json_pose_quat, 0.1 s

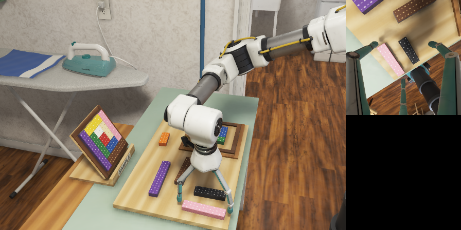R 431 -51 65, -4 -17 -98, -95 -31 9, 160, tips 0 -87 199, 75 43 200, -75 43 200. Base. Camera 421 666 801, 12 -83 -54, -99 -12 -4
{"arm": {"position": [0.431, -0.051, 0.065], "rotation": [0.082, 0.808, -0.582, 0.036], "gripper": 0.160, "thumb": [0.000, -0.087, 0.199], "index": [0.075, 0.043, 0.200], "middle": [-0.075, 0.043, 0.200]}, "base": [0.000, 0.000, 0.000]}

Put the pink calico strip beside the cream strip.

{"arm": {"position": [0.431, -0.051, 0.061], "middle": [-0.074, 0.043, 0.200]}}
